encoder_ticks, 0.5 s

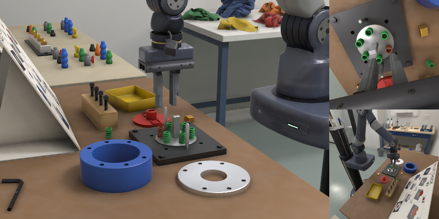R joints 2 31 98 0 52 -84, 467 -12 965, 0 0 -100, 99 -14 0, 23. Torso joints 538. Base. Camera 1043 947 1329, -48 -81 -33, -86 51 0
2067,2400,3158,2047,2634,1094,23,538,0,0,2048

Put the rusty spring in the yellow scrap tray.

2078,2477,3156,2047,2560,1080,23,538,0,0,2048
